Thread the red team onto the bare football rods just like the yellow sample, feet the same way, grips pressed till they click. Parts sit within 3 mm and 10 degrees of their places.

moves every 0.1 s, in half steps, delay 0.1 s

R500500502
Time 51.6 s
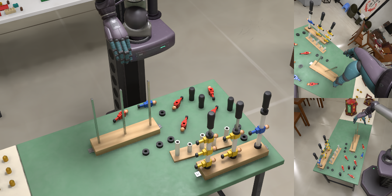C543 R466759594500600500547500412096t515488623i521606624m504606625r487607622l472604602e476702700

Rm500498500
Ri498500500m500481499r500489501l500498501
Ri496500500m500456485r500458494l502476507
Ri495500500m502445462r502437467l506446496
Rm502458456r503449447l507439468
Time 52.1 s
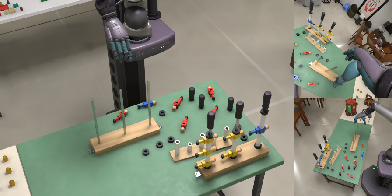C543 R466759594500600500547500412086t515488623i518605624m504573618r487578620l473590608e476702701

Ri498500500m502482468r502476456l505461455
Rr501496479l501489465
Rm500499494l500501483
Rm500500496r500500498
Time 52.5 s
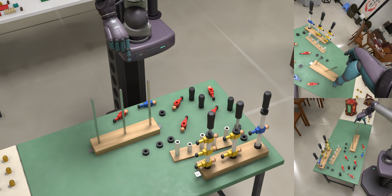C543 R466759594500600500547500412072t515488623i516605624m506544578r490539570l478539564e476702701

R498494500r500501496l501500497
R498484500e500486500
R498468501r500500498e500468500
R500452502r500500499e500452500
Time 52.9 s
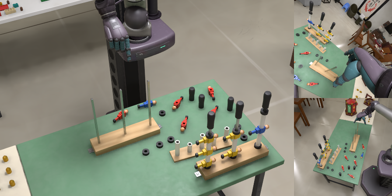C543 R466758594500600500547500412072t515488623i516605624m506544575r490540567l479539560e476702700

R500438502e500444500
R500432502e500442500
R500434502e500442500
R500438502e500442500
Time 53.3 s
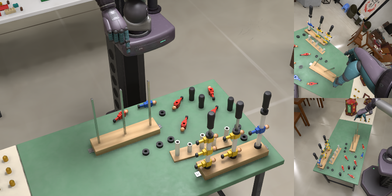C543 R466748594500600500547500412072t515488623i516605624m506544575r490540566l479539560e476693701

R500442500e500442500
R500442500e500442500
R500442500e500442500
R500442502e500442500
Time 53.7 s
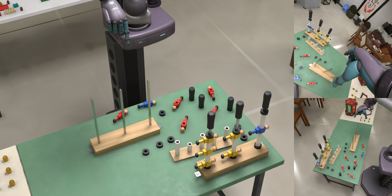C543 R466739594500600500547500412072t515488623i516605624m506544575r490540566l479539560e476684701

R500442502e500442500
R500446502e500442500
R498458501e500446500
R498474501e500462500
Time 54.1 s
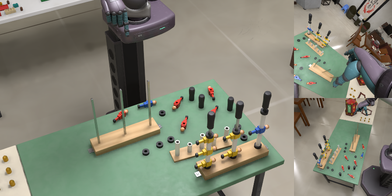C543 R466729594500600500547500412072t515488623i516605624m506544575r490540566l479539560e476675701

hold
hold
hold
hold
B498503498
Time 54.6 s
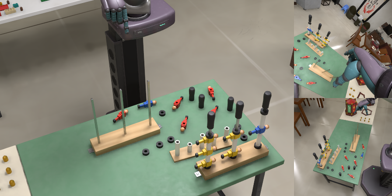C543 R466727594500600500547500412072t515488623i516605624m506544575r490540566l479539560e476670700

B493513490
B486527481
B481535476
B482532478
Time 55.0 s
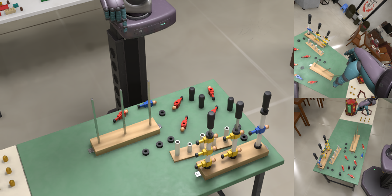C543 R465728598500600501545501411072t515488623i516605624m506544575r490540566l479539560e479670705

B489520486
hold
hold
hold
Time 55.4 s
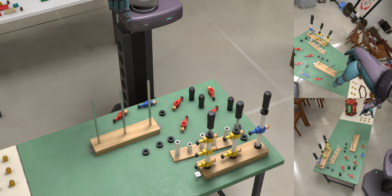C543 R467727610500600500541500409072t515488623i516605624m506544575r490540566l479539560e484670714

hold
hold
hold
hold
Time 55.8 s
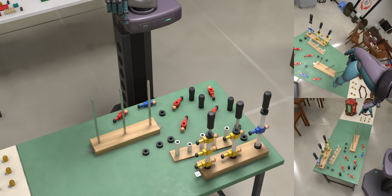C543 R466727608500600500541500409072t515488623i516605624m506544575r490540566l479539560e484670713

hold
R497500481500518498500t500505501i500495501
R493500460501538496500t500512501i500489501
R490500431501562492500t500513501i500487501
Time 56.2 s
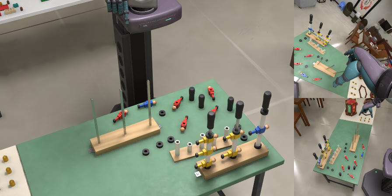C543 R466727608500600500539500408070t515489623i516604624m506544575r490540566l479539560e484670713

R487500412502582490500t500513500i500487500
R488502400500594488500t500512500i500487500
R490506397498598487500t500513500i500487500
R494516397494600487500t500503500i500497500
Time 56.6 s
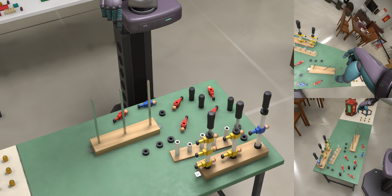C543 R465728595505600501501501400045t515505624i516587625m506544575r490540566l479539560e483670707

R497532402492602488500t500506500i500495500m500500499r500500499l500500499
R506558410492602490500t500503500i500495500
R517586420491600492500i500495500
R529616438491592494500t500503500
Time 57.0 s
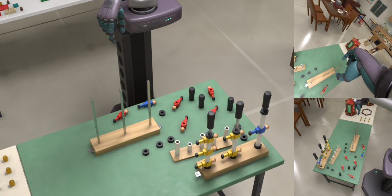C543 R464732579511599494448501415033t515513624i516579625m506544574r490540566l479539559e485672694

R538640458491580494500t500501500i500499500
R545654478491566496500t500507499i500492499m500500499r500500499l500500499
R546662492491556496500t500502500i499499500m500500501r500500501l500500501
R547664498492550499500t500506499i500495499m500499500r500501500l501500500
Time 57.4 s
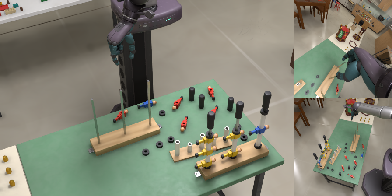C543 R470753570510598485415501447028t515516624i516575625m506544573r490540565l479539559e494678680

R549666501494548499500t500499501i500504501m500500501r500500501l500500501
R549666501494546499500t500499500
R551666501494546499500
R549664501492546499500t500499500
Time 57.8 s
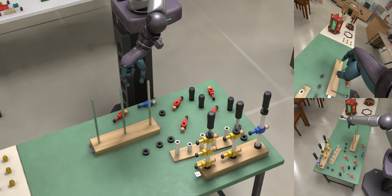C543 R478780569506598480404500472025t515519624i516575626m506543574r490540566l479539560e507687667

R549664501494546499500
R549664501494546499500
R551666501494546501500e563630430
R551666501494546501500
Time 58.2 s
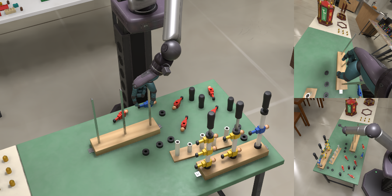C543 R486806568501597475400500497027t515518624i516576626m506544574r490540566l478539560e521704655

R551666501494544501500
R549662499494544501500
R545656500494542501500
R541636499494536501500
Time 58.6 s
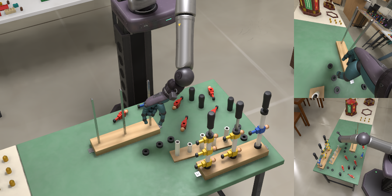C543 R494833568493596473403499522027t515518624i516576626m506544574r490540566l478539560e529727645

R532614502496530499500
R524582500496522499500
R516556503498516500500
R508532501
